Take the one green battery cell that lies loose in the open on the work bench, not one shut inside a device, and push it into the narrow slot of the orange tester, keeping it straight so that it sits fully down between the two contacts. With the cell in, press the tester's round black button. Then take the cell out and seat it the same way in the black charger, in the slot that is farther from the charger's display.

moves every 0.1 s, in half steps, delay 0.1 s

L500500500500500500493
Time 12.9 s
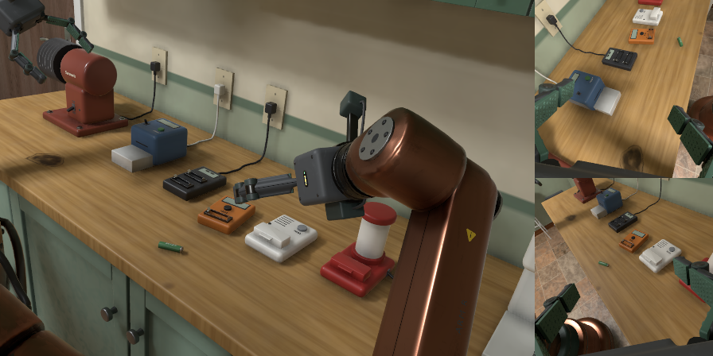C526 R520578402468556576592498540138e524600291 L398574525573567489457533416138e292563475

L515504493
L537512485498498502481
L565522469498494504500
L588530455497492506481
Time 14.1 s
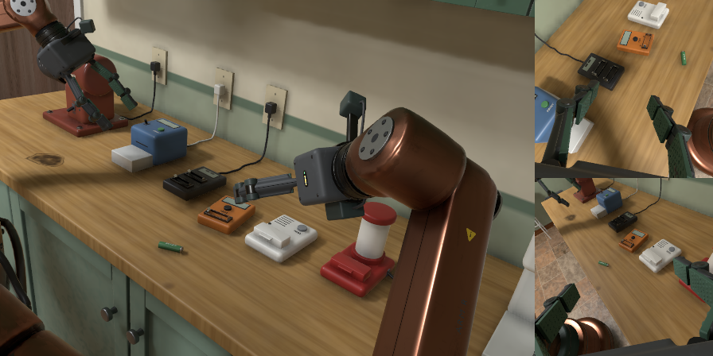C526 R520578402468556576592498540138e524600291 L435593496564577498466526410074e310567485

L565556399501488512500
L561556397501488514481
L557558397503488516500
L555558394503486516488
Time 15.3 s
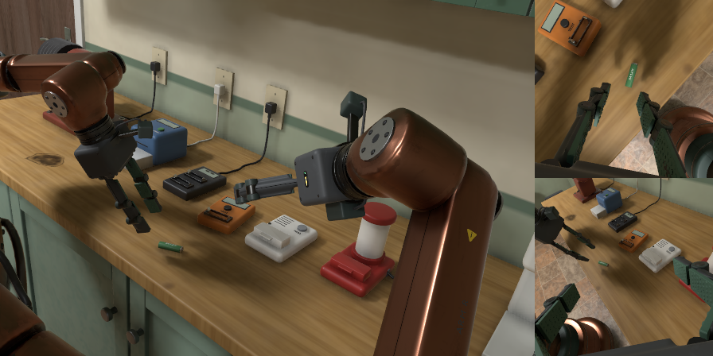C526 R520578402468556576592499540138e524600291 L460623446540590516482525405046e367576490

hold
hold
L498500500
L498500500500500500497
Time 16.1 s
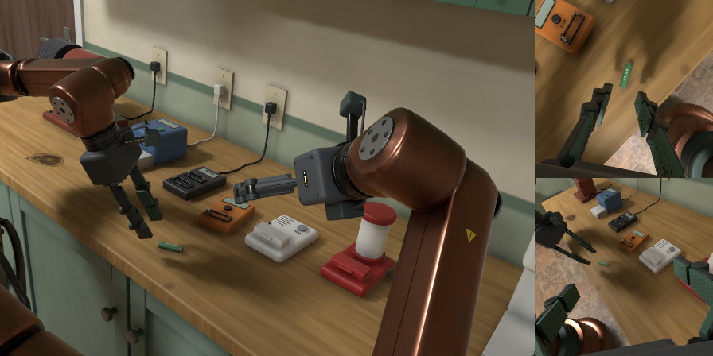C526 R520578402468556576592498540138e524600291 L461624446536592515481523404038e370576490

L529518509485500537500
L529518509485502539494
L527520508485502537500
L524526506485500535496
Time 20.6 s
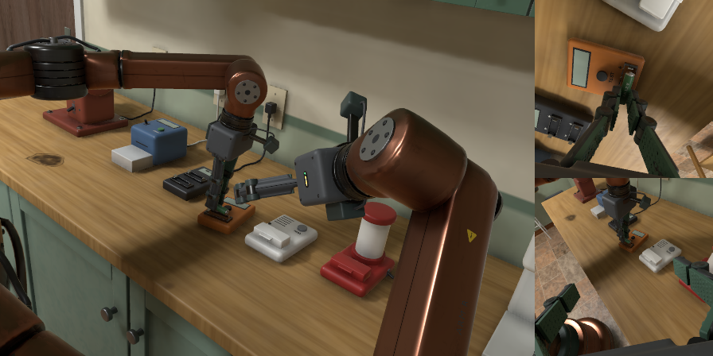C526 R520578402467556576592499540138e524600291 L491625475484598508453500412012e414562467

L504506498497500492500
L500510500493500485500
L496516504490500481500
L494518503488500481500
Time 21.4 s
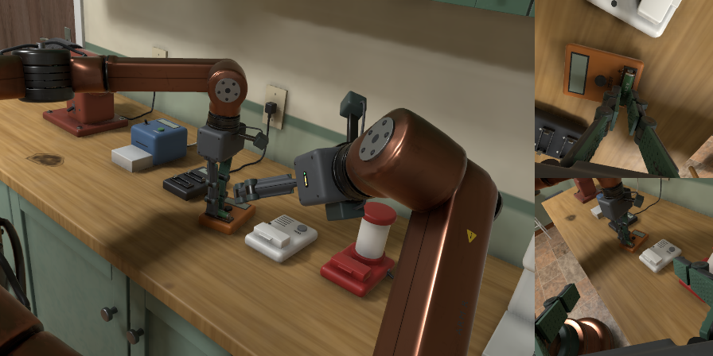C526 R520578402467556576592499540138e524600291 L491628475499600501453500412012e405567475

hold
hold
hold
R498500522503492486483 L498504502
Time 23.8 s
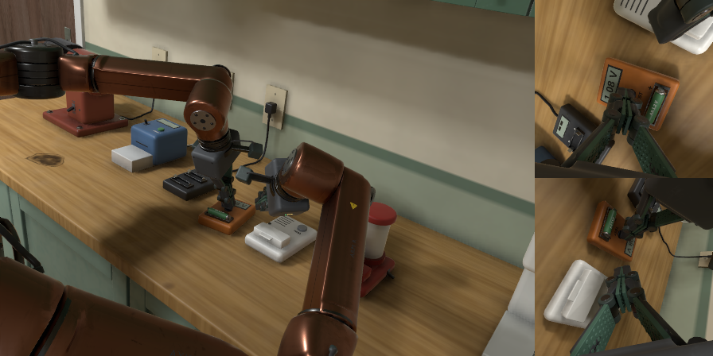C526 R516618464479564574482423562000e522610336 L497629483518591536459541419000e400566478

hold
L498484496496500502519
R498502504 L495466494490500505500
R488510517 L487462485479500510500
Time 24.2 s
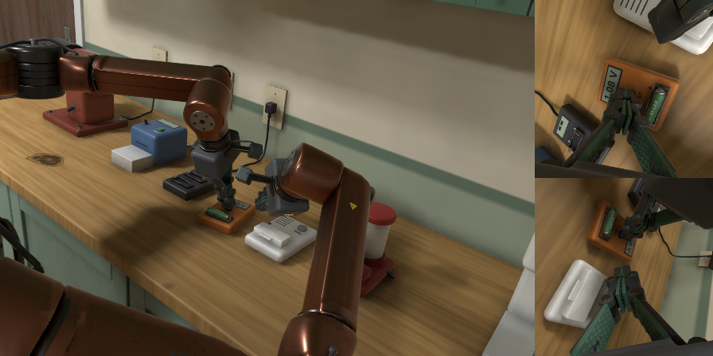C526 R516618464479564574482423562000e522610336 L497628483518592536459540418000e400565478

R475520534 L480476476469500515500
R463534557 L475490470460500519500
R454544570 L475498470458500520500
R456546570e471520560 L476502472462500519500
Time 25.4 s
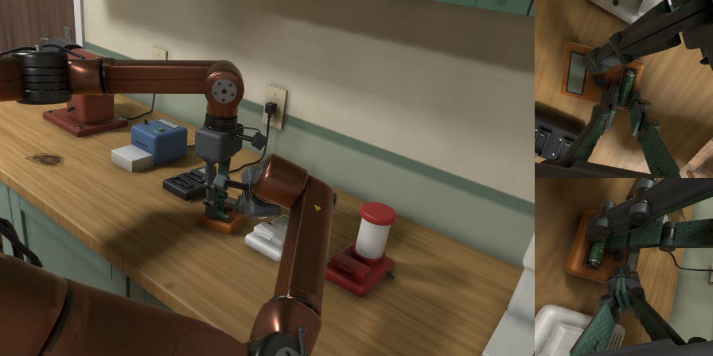C526 R505631480479564574482423561000e516615349 L491629475500600500455500411019e404568475

hold
hold
L500506500
hold
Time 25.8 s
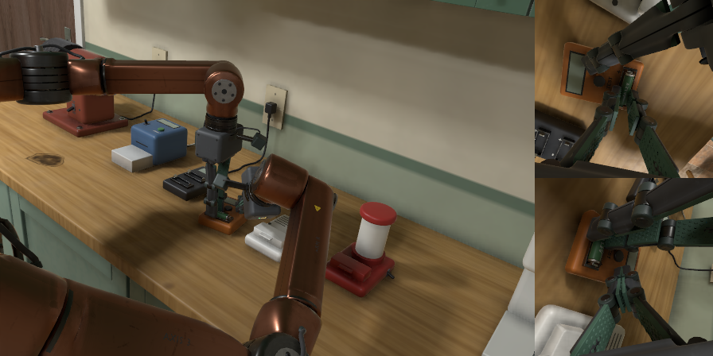C526 R505631480479563574482423561000e516615349 L491629475500600500455500411013e404568475

hold
L500500500
L500490502
L500472502
L500450502
R501498494 L491440513505502492500
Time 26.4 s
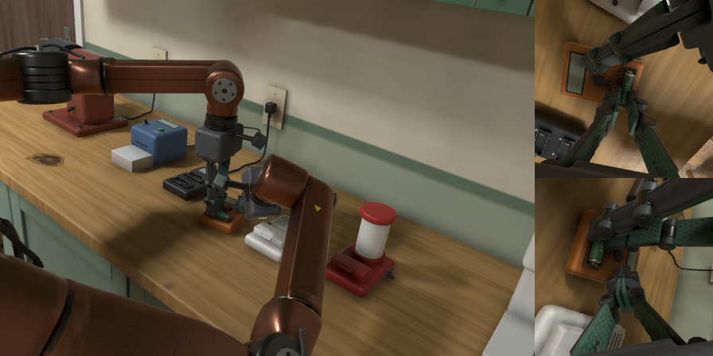C526 R505631480479563574482423561000e516615348 L491626475500600500455500411012e404566475

R503480486 L475448536514506483500
R505452470498500500511 L461462561520510476500
R504424456 L447470576525512470500
R499410442500500500528e529470468 L438478585522514478500
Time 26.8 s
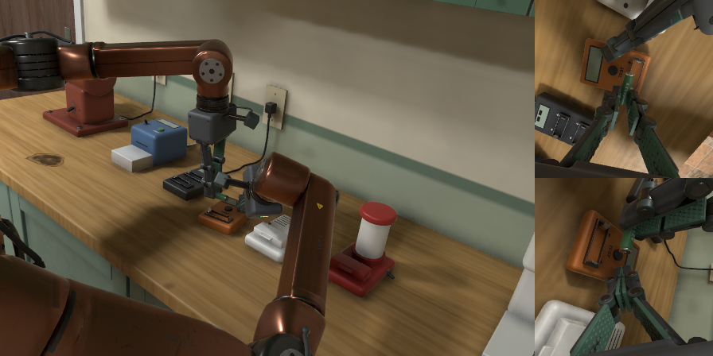C526 R506628478479564574483423562000e517614347 L488619480508599507453510412012e396563481

R498408434e529470462 L432486592517516493500
R496408431500500500528e527468462 L432496594509516515500
R498414432e527466462 L438506587501514532500
R497424440498498502517 L447512574495510540500
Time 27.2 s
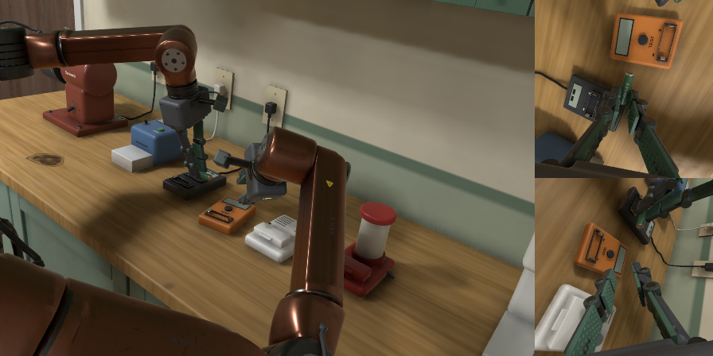C526 R506610466480564574482423561037e523607339 L475616498514598516444521420012e380561488

R498440452 L455514560492508543500
R497458468 L462518549493506538500
R497478484500500500500 L471524534496504528500
L482524519499502516500
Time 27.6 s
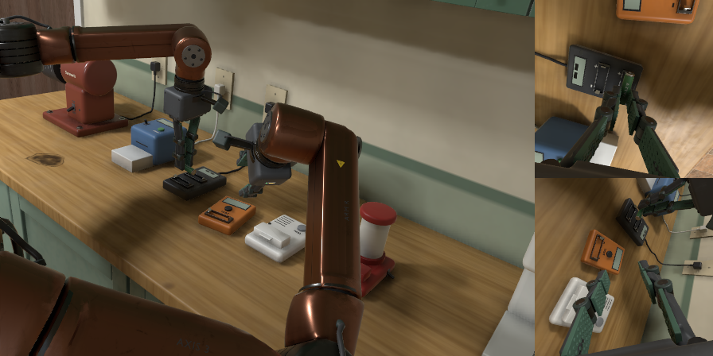C526 R506600458479564574483423562050e526603336 L467619508491599511438503422012e388559485

L491516507
hold
hold
hold
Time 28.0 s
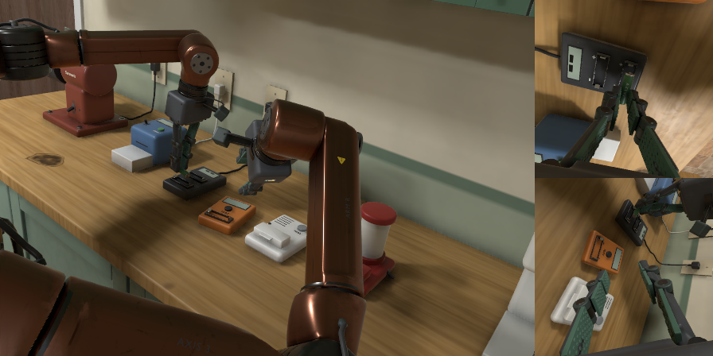C526 R505600458480564574483423562050e526603336 L466622510487599511437500422012e390559484

hold
L500508500
L502514500
L500518500
L500516498
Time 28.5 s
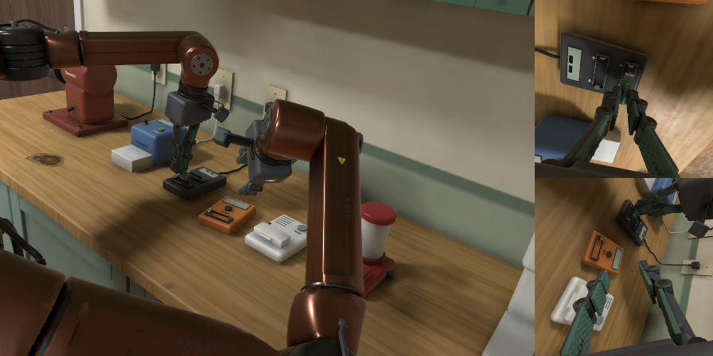C526 R505600458479564574483423562050e526603336 L466623510487599511437500422012e390560484

L502510496
L505506494
L504506496497502494500
L500510500491502487500
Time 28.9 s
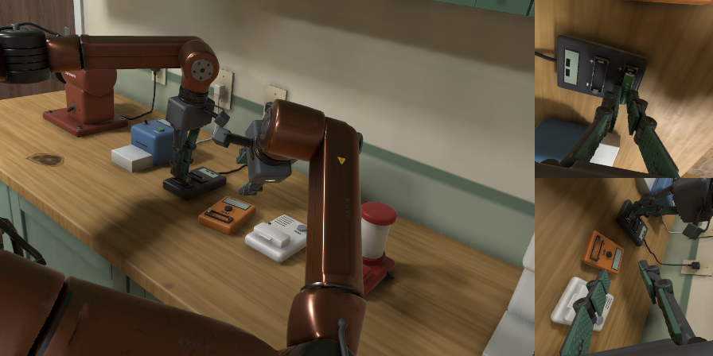C526 R505600458479564574483423562050e526603336 L466625509487599511437500422012e390561484

L498516502485500483500
L496518504485500483500
L496520504487500485500
L496520502491500489500
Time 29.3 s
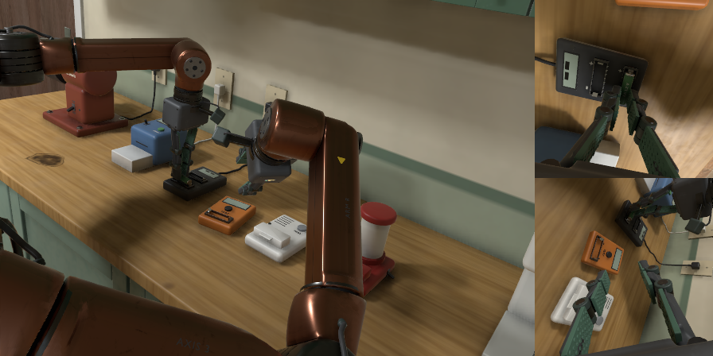C526 R505600458479564574483423562050e526603336 L466627510496600503437500423012e384565486

L498514502495500494500
L498506500
hold
hold
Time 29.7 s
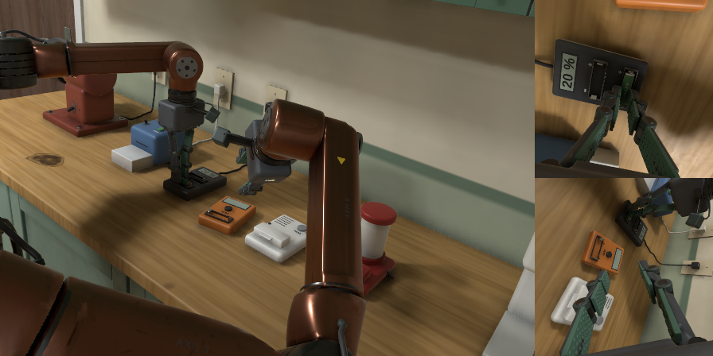C526 R505600458479564574483423562050e526603335 L466628510501600500437501423012e382566487

hold
L498502500
L498500500500500502510
L498500500500500502508
hold
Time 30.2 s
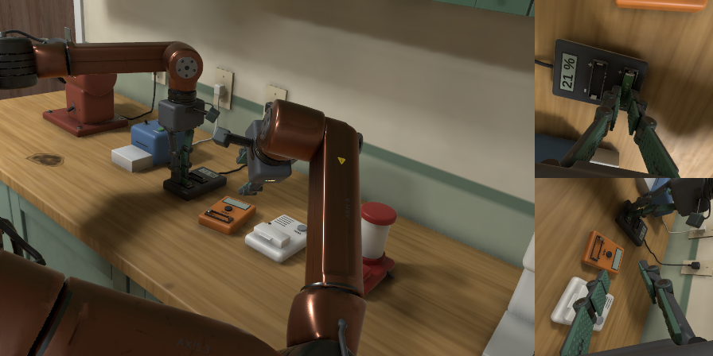C526 R505600458479564574483423562050e526603336 L466628510500600500437500423014e382566487

hold
L498498500
L498486500
L500474500
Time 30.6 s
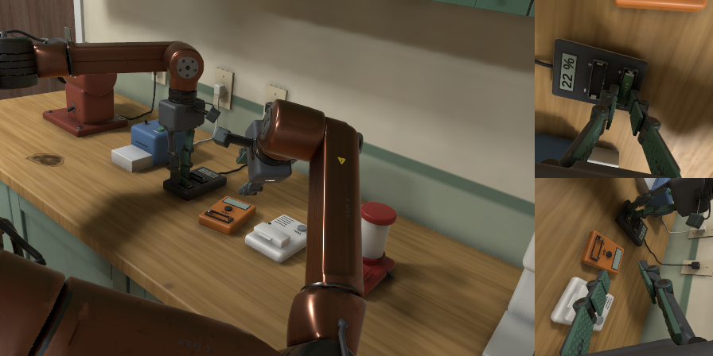C526 R505600458479564574483423562050e526603336 L466628510500600500437500423020e382566487

L504474498
L506484497
L506496497
hold
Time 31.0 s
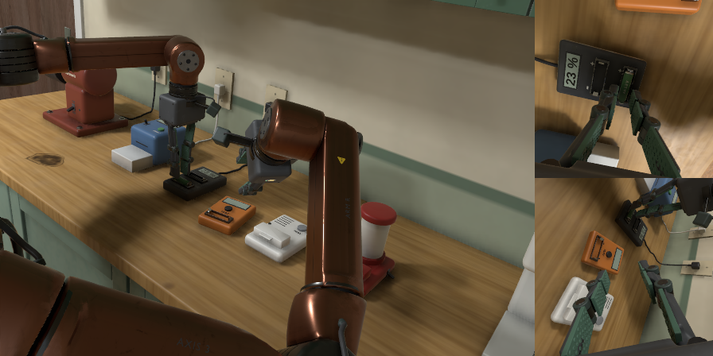C526 R505600458479564574483423562050e526603336 L466625509500600500437500423020e383564487

hold
L498500498500500500479
hold
hold
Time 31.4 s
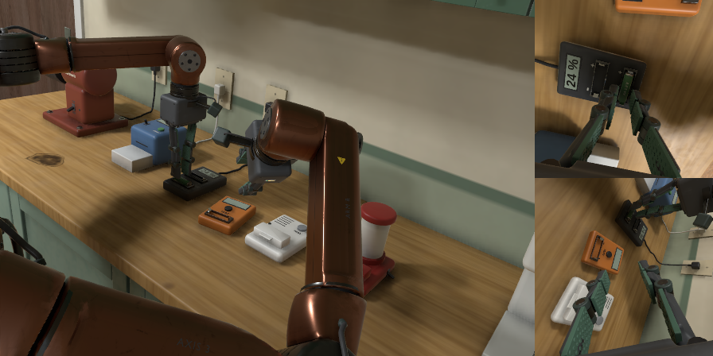C526 R505600458479564574483423562050e526603336 L467625509500600500437500423018e383564487

hold
L500498500
hold
L500500500
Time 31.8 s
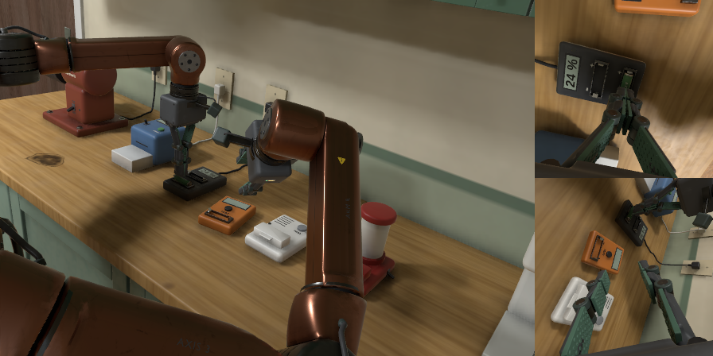C526 R505600458479564574483423562050e526603336 L467625509500600500437500423000e383564487

L500508500
L500516500
L500518500
L500514500
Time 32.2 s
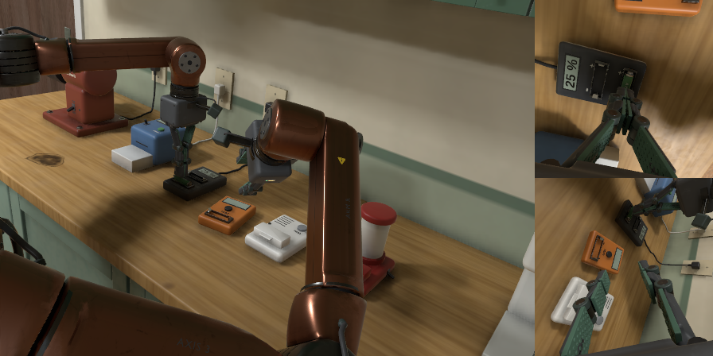C526 R505600458479564574483423562050e526603336 L467627509500600500437500423000e383565487

hold
hold
hold
L498482498
L496456496502500498510
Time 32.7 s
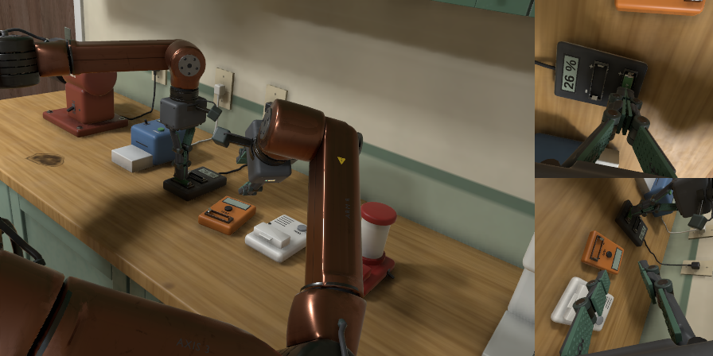C526 R505600458479564574483423562050e526603336 L467627509500600500437500423000e383565487

L487428487509500489500e452476518
L474416476518500479535e419478527
L463420467525500472500
L457426462527498470540
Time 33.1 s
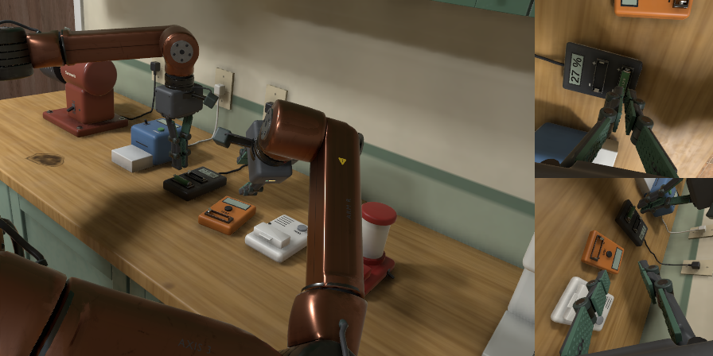C526 R505600458479564574483423562050e526603335 L464616507507599507437510423014e371561491

L457432460527498470534
L459438460525498472533
L467448469520500476500
L474460476516500481500
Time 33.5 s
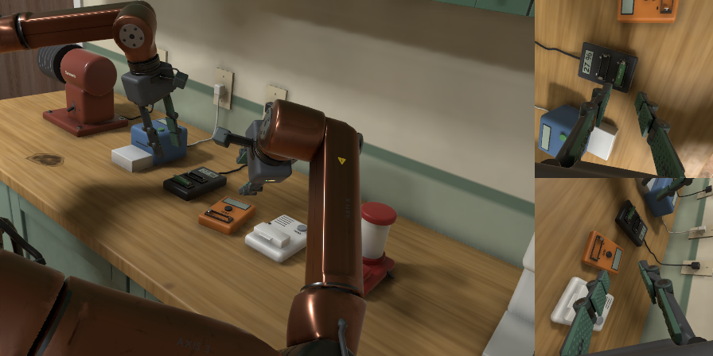C526 R505600458479564574483423562050e526603335 L458605501523595522441532425045e357558493

L485478487
L495490494
L498498498500500500500
hold
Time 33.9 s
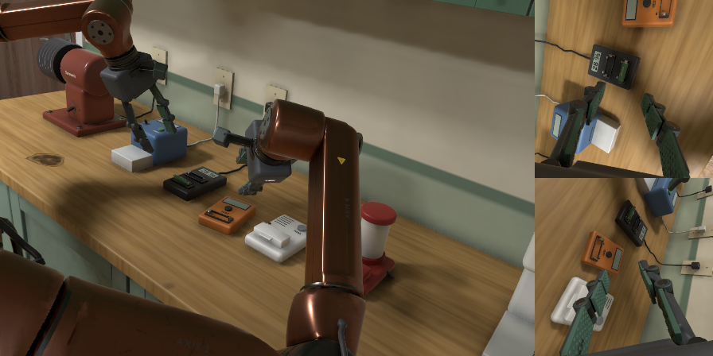C526 R505600458479564574483423562050e526603335 L454600498531591529445542428060e350556493

hold
hold
hold
hold
hold
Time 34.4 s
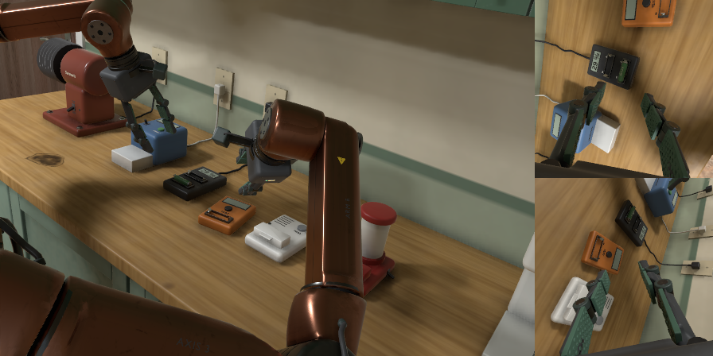C526 R505600458479564574483423562050e526603336 L454600498531591529444542428060e350556493

L500498500
hold
hold
hold
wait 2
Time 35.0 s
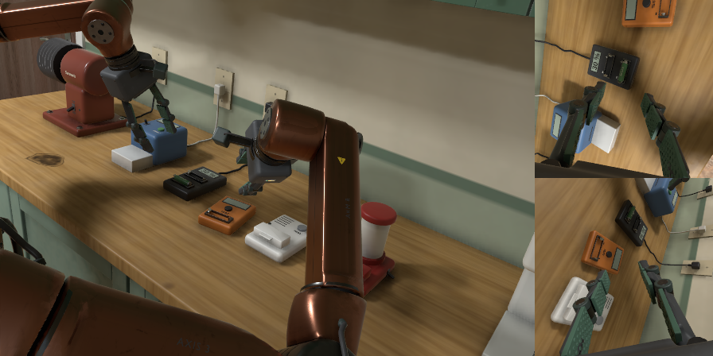C526 R505600458479564574483423562050e526603335 L454600498531591529444542428060e350556493

hold
hold
hold
hold
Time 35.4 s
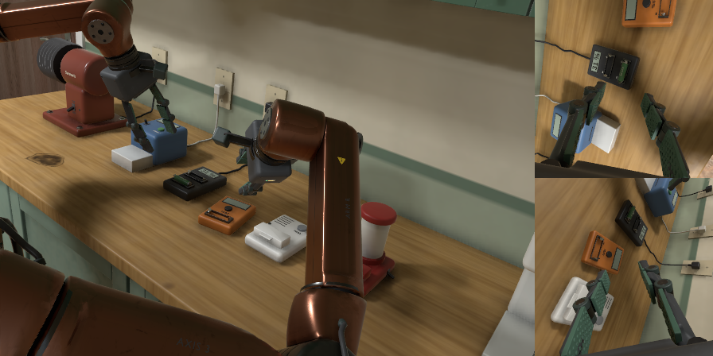C526 R505600458479564574483423562050e526603335 L454600498531591529444542428060e350556493

done
